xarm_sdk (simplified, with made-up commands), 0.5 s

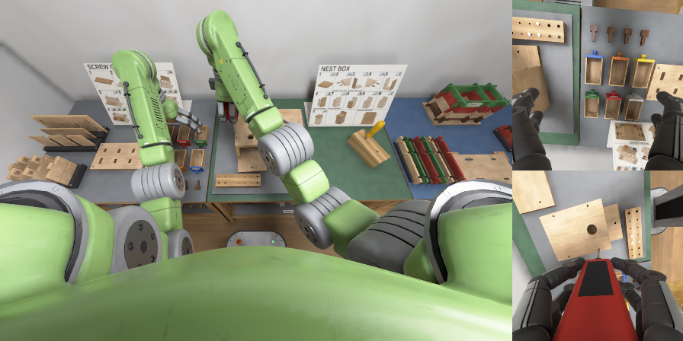R 549 89 303, 1 -1 -100, -99 17 -1, 34, tips 19 -25 146, 18 26 145, -18 27 146, -18 -23 145. L 521 311 243, 0 -1 -100, -6 100 -1, 126, tips 18 89 137, 18 -89 137, -18 -89 137, -18 89 136. Base. Head 0 65. Camera 95 2 785, 42 0 -91, 0 -100 0
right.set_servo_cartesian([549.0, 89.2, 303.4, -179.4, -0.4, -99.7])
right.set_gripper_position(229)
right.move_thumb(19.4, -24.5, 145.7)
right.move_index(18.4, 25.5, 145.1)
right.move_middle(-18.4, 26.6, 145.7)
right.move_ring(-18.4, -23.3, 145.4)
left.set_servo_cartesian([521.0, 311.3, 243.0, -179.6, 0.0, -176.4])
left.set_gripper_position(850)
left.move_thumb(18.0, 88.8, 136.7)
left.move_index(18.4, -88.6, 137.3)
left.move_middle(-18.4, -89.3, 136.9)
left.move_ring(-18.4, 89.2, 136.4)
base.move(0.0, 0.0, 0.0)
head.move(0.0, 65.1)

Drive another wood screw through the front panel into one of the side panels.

right.set_servo_cartesian([548.7, 88.7, 292.0, -179.3, -0.4, -99.7])
right.set_gripper_position(130)
right.move_thumb(18.4, 14.6, 124.7)
right.move_index(19.4, -27.4, 110.2)
right.move_middle(-18.4, -27.3, 110.9)
right.move_ring(-18.4, 26.6, 112.2)
left.set_servo_cartesian([521.0, 311.4, 243.0, -179.7, 0.0, -176.4])
left.set_gripper_position(848)
left.move_thumb(18.0, 88.7, 136.7)
left.move_index(18.4, -89.4, 136.4)
left.move_middle(-18.4, -90.0, 136.3)
left.move_ring(-18.4, 89.7, 136.6)
base.move(-0.2, -0.2, 0.0)
